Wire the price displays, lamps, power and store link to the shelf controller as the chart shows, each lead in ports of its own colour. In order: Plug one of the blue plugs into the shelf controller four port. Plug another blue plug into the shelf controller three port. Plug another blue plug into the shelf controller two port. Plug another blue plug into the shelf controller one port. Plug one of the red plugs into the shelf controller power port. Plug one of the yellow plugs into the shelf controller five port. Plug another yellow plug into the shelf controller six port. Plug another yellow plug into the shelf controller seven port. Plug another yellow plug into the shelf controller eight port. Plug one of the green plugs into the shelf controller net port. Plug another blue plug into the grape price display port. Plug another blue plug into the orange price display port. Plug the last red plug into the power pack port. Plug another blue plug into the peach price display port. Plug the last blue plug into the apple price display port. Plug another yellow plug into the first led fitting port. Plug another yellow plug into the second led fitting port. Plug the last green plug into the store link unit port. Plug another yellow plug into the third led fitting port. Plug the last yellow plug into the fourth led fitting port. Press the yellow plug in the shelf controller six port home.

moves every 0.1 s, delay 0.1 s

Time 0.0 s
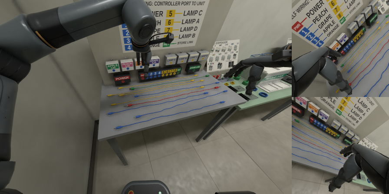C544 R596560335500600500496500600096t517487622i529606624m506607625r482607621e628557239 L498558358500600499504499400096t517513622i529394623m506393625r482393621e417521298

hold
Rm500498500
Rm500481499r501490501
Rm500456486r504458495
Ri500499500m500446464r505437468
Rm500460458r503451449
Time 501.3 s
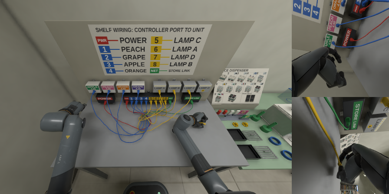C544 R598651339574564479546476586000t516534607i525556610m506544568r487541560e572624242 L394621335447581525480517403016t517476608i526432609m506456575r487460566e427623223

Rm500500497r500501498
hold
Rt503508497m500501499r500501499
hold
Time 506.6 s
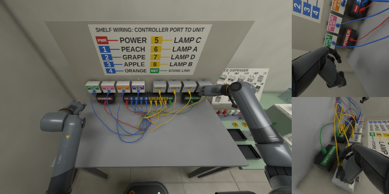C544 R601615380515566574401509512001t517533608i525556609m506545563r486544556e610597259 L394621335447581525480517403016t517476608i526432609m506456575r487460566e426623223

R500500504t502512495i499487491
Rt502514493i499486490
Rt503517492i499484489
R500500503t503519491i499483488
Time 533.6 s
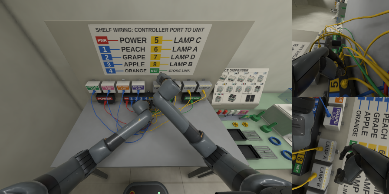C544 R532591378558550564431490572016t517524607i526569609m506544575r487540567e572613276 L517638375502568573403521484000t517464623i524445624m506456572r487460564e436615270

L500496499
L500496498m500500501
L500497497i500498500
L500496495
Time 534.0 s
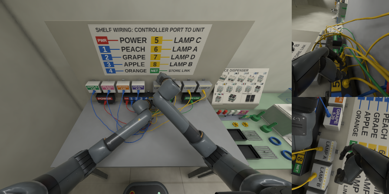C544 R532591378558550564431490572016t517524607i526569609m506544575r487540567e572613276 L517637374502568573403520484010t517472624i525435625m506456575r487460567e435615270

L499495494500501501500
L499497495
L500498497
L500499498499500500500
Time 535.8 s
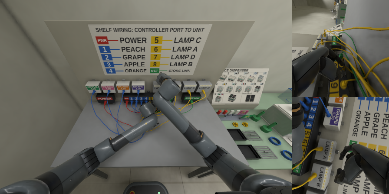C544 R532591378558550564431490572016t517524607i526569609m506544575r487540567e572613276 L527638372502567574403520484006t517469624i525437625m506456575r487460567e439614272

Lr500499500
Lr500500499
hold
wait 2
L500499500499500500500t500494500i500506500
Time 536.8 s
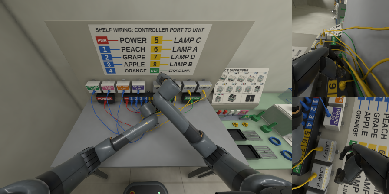C544 R532591378558550564431490572016t517524607i526569609m506544575r487540567e572613276 L527640372502568573403520484000t517465623i524442625m506456575r487459567e440614273

Lm500500501
L500500503t500498499i500502499m500500499
L500500504t500493498i499507498m500500497r500500498
L500500504i499506498r500500497
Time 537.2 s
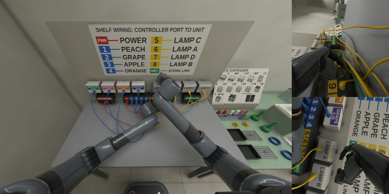C544 R532591378558550564431490572016t517524607i526569609m506544575r487540567e572613276 L527640373502568573403520484000t517463623i524445624m506456574r487460567e440614273

L499500505t501495499i500504499m500500497r500500497
L499500506t500496499i500502499m500500497r500500497
L499500507500500500500t500497499m500500497r500500497
Lt499498500i500501500r500499498
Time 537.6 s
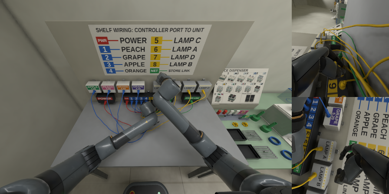C544 R532591378558550564431490572016t517524607i526569609m506544575r487540567e572613277 L527640374502568573403520484000t518463623i524445624m506456571r487460563e440613275

Lt499499500r500499500
Lm500500501
Lr500500501
Lm500500502r500500502
Li500501500m500500502
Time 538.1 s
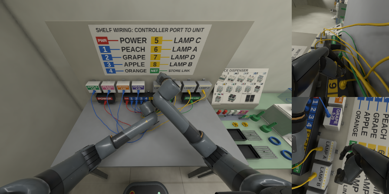C544 R532591378558550564431490572016t517524607i526569609m506544575r487540567e572613277 L527640374502568573403520484000t519463624i524444625m506456571r487459563e440613275

hold
Lm500500501r500500501
Lm500500501
L499502505r500500501
L499502506m500500501
L499502507
L498502508
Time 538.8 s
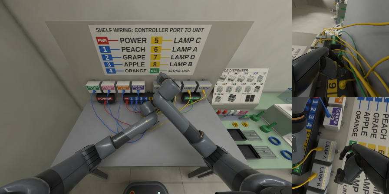C544 R532591378558550564431490572016t517524607i526569609m506544575r487540567e572613277 L527640374502568573403520484000t519463624i524444625m506456573r487459565e440613275

hold
hold
L499501507r500500501
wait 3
L498500507
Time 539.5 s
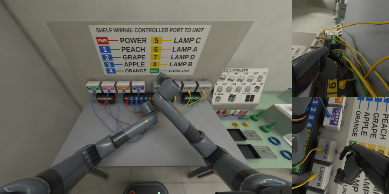C544 R532591378558550564431490571016t517524607i526569609m506544575r487540567e572613277 L527640375502569573403520484000t520464624i524445625m506456573r487459566e440613276

L498499507
hold
L499500507
hold
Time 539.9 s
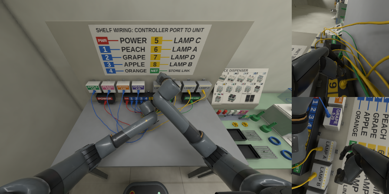C544 R532591378558550564431490571016t517524607i526569609m506544575r487540567e572613277 L527639375502569573403520484000t520464624i524445625m506456573r487459566e440613276

hold
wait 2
L499501505t497499500i500499500m500500501
L499501503t497503500i501496500
L499500501t497507500i501492500m500500501r500500501
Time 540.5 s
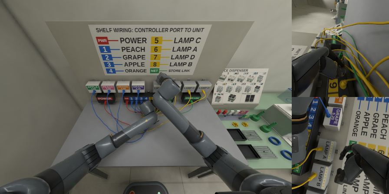C544 R532591378558550564431490571016t517524607i526569609m506544575r487540567e572613277 L527639375502569573403520484000t520464624i524444625m506456574r487459566e440613276

L500500500t498507500i501492500m500500501
L500499497t499505500
L500497494
L498494492e492500500
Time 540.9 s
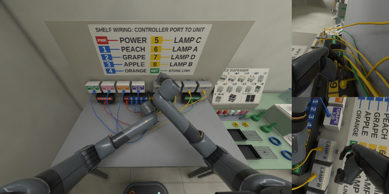C544 R532591378558550564431490572016t517524607i526569609m506544575r487540567e572613276 L527639373502568573403520484009t517471624i525436625m506456575r487459567e440613274

L495491492e488499500
L489489493e485499498
L482490493
L475492493
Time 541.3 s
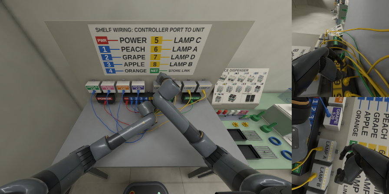C544 R532591378558550564431490571016t517524607i526569609m506544575r487540567e572613276 L525635371502568573403520484010t517472624i525435625m506456575r487459567e435613274

L471495493
L469496494
L471496495
L478497496
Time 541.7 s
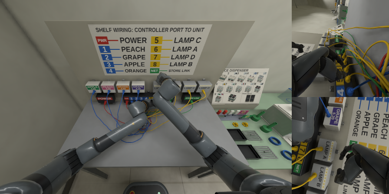C544 R532591378558550564431490571016t517524607i526569609m506544575r487540567e573613276 L511632367502568573403520484010t517472624i525435625m506456575r487459567e424612270

L486498497
hold
L499500500
hold
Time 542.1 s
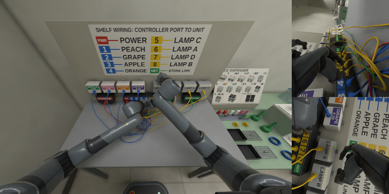C544 R532591378558550564431490572016t517524607i526569609m506544575r487540567e572613276 L506632366502568573403520484010t517472624i525435625m506456575r487459567e417611268

hold
hold
L504501501t500498500i500502500
L509503503
L516506507i500501500
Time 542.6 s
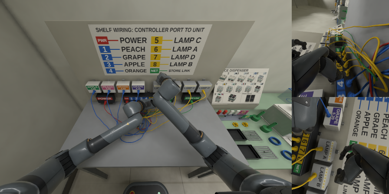C544 R532591378558550564431490572016t517524607i526569609m506544575r487540567e573613276 L507632367502568573403520484008t517471624i525436625m506456575r487459567e418611268

L521507509
L521508508
L516510507
L510510505
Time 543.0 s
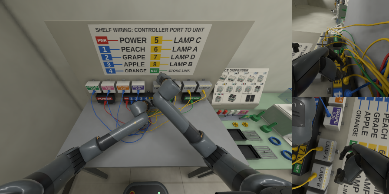C544 R532591378558550564431490572016t517524607i526569609m506544575r487540567e572613276 L515636370502568573403520484007t517470624i525437625m506456575r487459567e426612271

L506510503
L503508502
L501505501
L500503501
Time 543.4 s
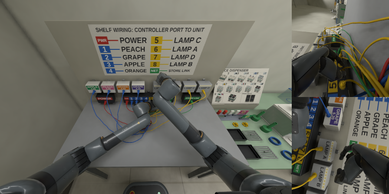C544 R532591378558550564431490572016t517524607i526569609m506544575r487540567e572613276 L518640372502568573403520484007t517470624i525437625m506456575r487459567e430613272

hold
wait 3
Lt500494500i500505500
L500500500499501500500
Li500505500
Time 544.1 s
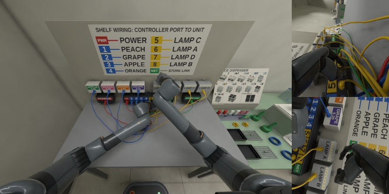C544 R532591378558550564431490572016t517524607i526569609m506544575r487540567e572613276 L518640372502568573403520484003t517467624i525439625m506456575r487459567e430613272

L500500500500500500500t500495498i499505498
Lt500499500i500502500
L501500501
L501500502t500499500i500501500
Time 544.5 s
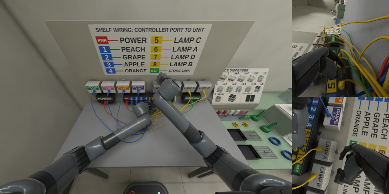C544 R532591378558550564431490572016t517524607i526569609m506544575r487540567e572613276 L518640372503569573403520485000t517464623i524443625m506456575r487459567e430612273

L500499504t500501500i500499500
L499499505i500499500
L499499505
L499499504
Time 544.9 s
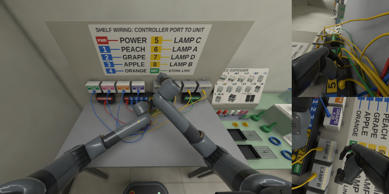C544 R532591378558550564431490572016t517524607i526569609m506544575r487540567e572613276 L518640374503569573403520485000t517465624i524443625m506456575r487459567e430612274

L499499504t500499500i500501500
L499499505
L499500506t500498500
Lt500497499
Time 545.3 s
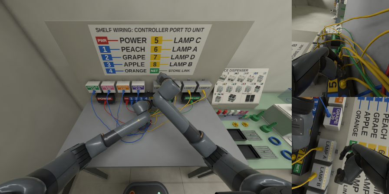C544 R532591378558550564431490572016t517524607i526569609m506544575r487540567e572613276 L517640375503569573403520485001t517466624i525441626m506456575r487459567e430611275

L499500501t500496499i500503499
Li500504499
Lt500496499
hold
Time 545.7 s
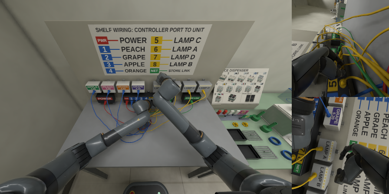C544 R532591378558550564431490572016t517524607i526569609m506544575r487540567e572613276 L517640376503569573403520485000t516466624i525441626m506456575r487459567e430611276

Li500505498
Lt501495498
Li500506498
hold
Lt501495499
hold
L500500501t501494499i499507498
L500500503
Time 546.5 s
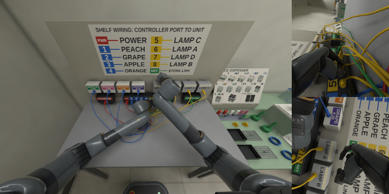C544 R532591378558550564431490572016t517524607i526569609m506544575r487540567e572613276 L517640376503569573403520485000t516466624i525442625m506456575r487459567e430611276

L499500504
L499501505t501493499
L499501505i499507498
L500501504t502493498
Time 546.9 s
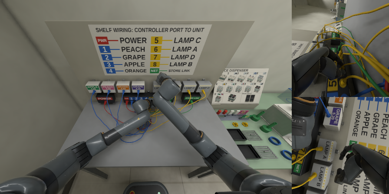C544 R532591378558550564431490572016t517524607i526569609m506544575r487540567e572613276 L517640377503569573403520485000t516466624i524442625m506456575r487459567e431610277

Lt502492498
L499500501i499508497
hold
Lt502492497
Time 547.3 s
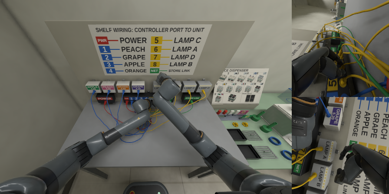C544 R532591378558550564431490572016t517524607i526569609m506544575r487540567e572613276 L517640378503569573403520485000t516465624i524442625m506456575r487459567e431610277

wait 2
Lt502491498i499509497
hold
Lt502494498i499505497
L500500500t502499498i500501497
Lt502501498i500500497
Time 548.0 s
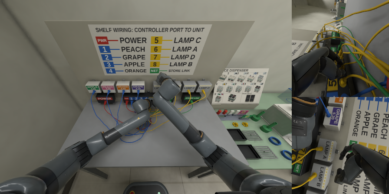C544 R532591378558550564431490572016t517524607i526569609m506544575r487540567e572613276 L517640378503569573403520485000t517465624i525441625m506456575r487459567e431610277

Lt502501498i500499498
Lt501502499i500499499
Lt500502500i500498500
Lt499500501i500498501
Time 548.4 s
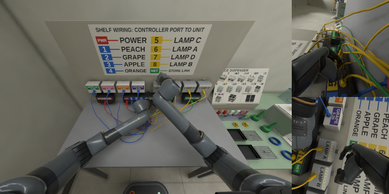C544 R532591378558550564431490572016t517524607i526569609m506544575r487540567e572613276 L517640378503569573403520485003t518468622i525439622m506456575r487459567e431610277

Lt500493499i500504500m500500498r500500498
Lt501485496i499512496m500500497r500500497
Lt499504501i500495501m500500501r500500501
Lt500499500i500500501m500500501r500500501
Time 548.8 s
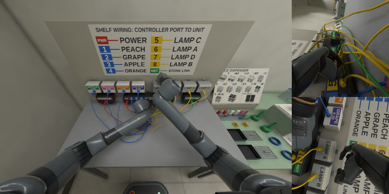C544 R532591378558550564431490572016t517524607i526569609m506544575r487540567e572613276 L517640377503569573403520485000t517465622i525441623m506456573r487459565e431610277

Lt501494499i500506499m500500497r500500497
L501500499t500505501i500498501m500500501r500500501
L501499498t499507501
L500497495t499508501i500495501
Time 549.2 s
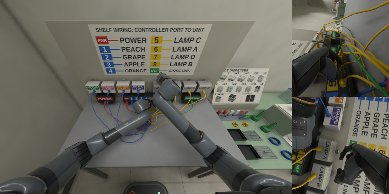C544 R532591378558550564431490572016t517524607i526569609m506544575r487540567e572613276 L517640377503569573403520485004t517468623i525439624m506456573r487460565e431610277

L499494491t500503501i500498501
L498491487
L495489485t500499500
L489489485
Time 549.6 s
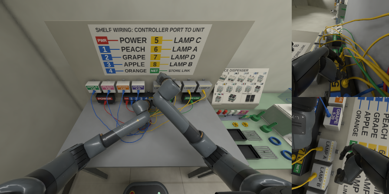C544 R532591378558550564431490572016t517524607i526569609m506544575r487540567e572613276 L517637374503569573403520485010t517473624i525435625m506456575r487459567e429611275

L480490487
L474492488
L477494490
L485496493
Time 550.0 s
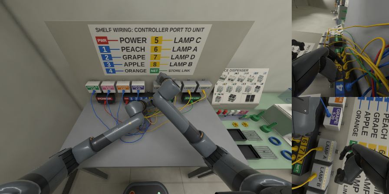C544 R532591378558550564431490571016t517524607i526569609m506544575r487540567e572613276 L509633368503568573403520485009t517472624i525435625m506456575r487459567e420611270

L493498497
hold
hold
hold
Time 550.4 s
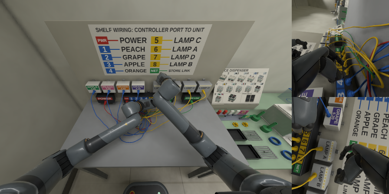C544 R532591378558550564431490572016t517524607i526569609m506544575r487540567e572613276 L505632366503569573403520485009t517472624i525435625m506456575r487459567e416610268

hold
L498496495t500505500i500496500
L496491488i500495500
L493486478
L491480471t500502500
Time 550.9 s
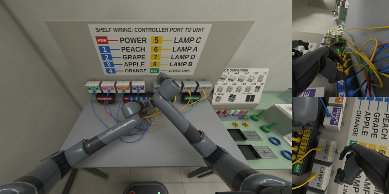C544 R532591378558550564431490572016t517524607i526569609m506544575r487540567e572613276 L504630363503569573403520485014t516475624i525432625m506456575r487459567e414610266

L487477469500498499500
L483476471501495499500
L477475476502491499500
L472474481504487498500e497510467
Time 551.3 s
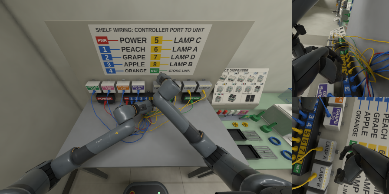C544 R532591378558550564431490571016t517524607i526569609m506544575r487540567e573613276 L499622352502568573404521483017t516477624i526431625m506456575r487459567e408611258

L466472486505483497500e504513464
L460471490506479496500
L457471495506477496500
L457472501506476496500
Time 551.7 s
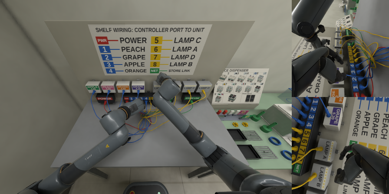C544 R532591378558550564431490572016t517524607i526569609m506544575r487540567e572613276 L483608344485563576412527460017t516477624i526431625m506456575r487459567e408615243

L457474507507476496500
L457476511507476496500
L458478516506477496500
L459479521506477496500
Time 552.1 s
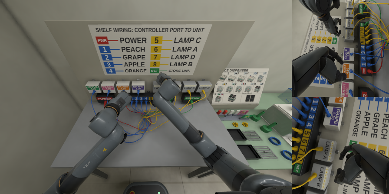C544 R532591378558550564431490572016t517524607i526569609m506544575r487540567e572613276 L463597345463558573433537436017t516477624i526431625m506456575r487459567e415620236

L459480527507477497500
L460481530507478497500
L460483532506478496500
L462484531506480496500
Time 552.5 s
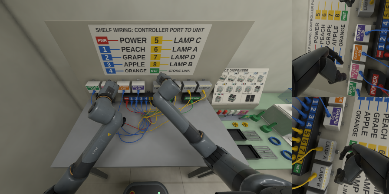C544 R532591378558550564431490572016t517524607i526569609m506544575r487540567e572613276 L446589354445555563456546423017t516477624i526431625m506456575r487459567e423622245

L472487523505485498500
L482491515503490499500
L491495507502494499500
L497498502501498500500
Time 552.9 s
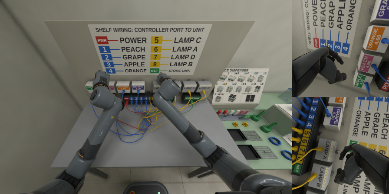C544 R532592378558550564431490572016t517524607i526569609m506544575r487540567e572613276 L431583364433554551479553418017t516477624i526431625m506456575r487459567e428620255

hold
hold
hold
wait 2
R506499495500501500500t500494500i500506500 L498500496t500504500i500496500
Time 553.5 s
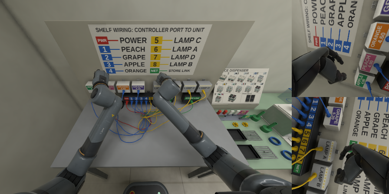C544 R532591378558550564431490572016t517524607i526569609m506544575r487540567e572613276 L430582365431553550482554418017t516477624i526431625m506456575r487459567e428620256

R514499489500503500500t500489503i501511503 L494500491t500510500i501490500e493501493
R525498481500506500500t500488506i501512506 L488500485t500512500i501488500
R535498474500508500500 L484500479
R540497470500509500500t500496503 L482499476
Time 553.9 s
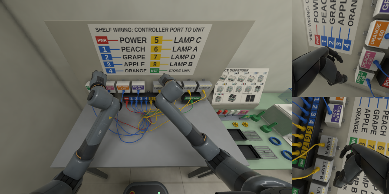C544 R538591373561550561434490575031t517514610i527579613m506544575r487540567e575614272 L427582361431553550482554418030t516485624i526421626m506456575r487459567e426620253

R541497468500509500500 L481499475
R541498469500509500500 L481500475
R541498470500509499500 L480500475
R540497470500509499500 L481500476
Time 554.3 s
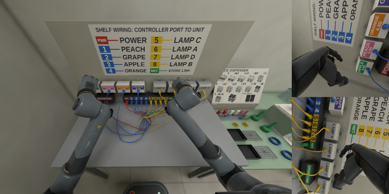C544 R557590360568551553444489582037t517510613i527582615m506544575r487540567e583617260 L418582351431553550482554418036t516489624i527418625m506456575r487459567e421622241

R537497472499509500500 L483500478
R528498478499507500500 L487501483
R518499486500505500500 L492500490
R509500494 L496500496
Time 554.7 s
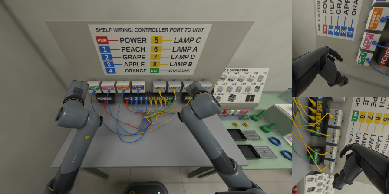C544 R573589348574551544454490588037t517510613i527582615m506544575r487540567e588618249 L411582341431553550482554418036t516490624i527418625m506456575r487459567e419621230

hold
hold
hold
hold
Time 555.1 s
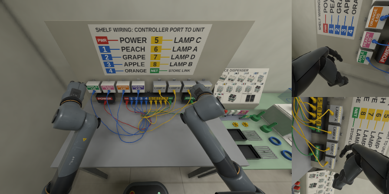C544 R575589346575551543456490589037t517510613i527582615m506544575r487540567e588618246 L410582340431553549482554418036t516490624i527418625m506456575r487459567e418621228

hold
hold
hold
hold
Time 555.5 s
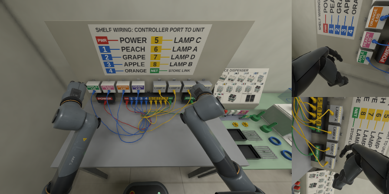C544 R575589346575551543456490589037t517510613i527582615m506544575r487540567e588618247 L410582340431553549482554418036t516490624i527418625m506456575r487459567e419621228

hold
hold
hold
hold
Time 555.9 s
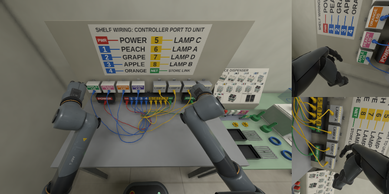C544 R575589346575551543456490589037t517510613i527582615m506544575r487540567e588618247 L410582340431553549482554418036t516490624i527418625m506456575r487459567e419621228

done
